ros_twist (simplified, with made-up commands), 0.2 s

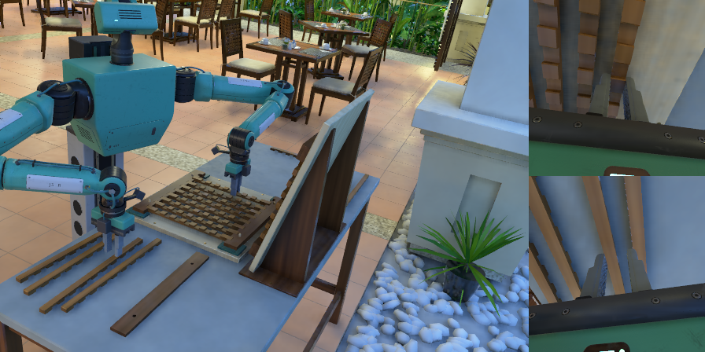R 480 -313 54, 0 0 -100, 96 27 0, 26. L 417 239 44, 0 0 -100, -27 96 0, 17. Base. Camera 1467 -943 863, -56 71 -43, 74 66 13

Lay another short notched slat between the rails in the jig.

right_twist: {linear: {x: 0.000, y: 0.002, z: 0.001}, angular: {x: 0.00, y: 0.00, z: 0.00}}
right_gripper: {position: 0.026}
left_twist: {linear: {x: -0.002, y: 0.006, z: -0.014}, angular: {x: 0.00, y: 0.00, z: 0.00}}
left_gripper: {position: 0.008}
cmd_vel: {linear: {x: 0.000, y: 0.000}, angular: {z: 0.00}}
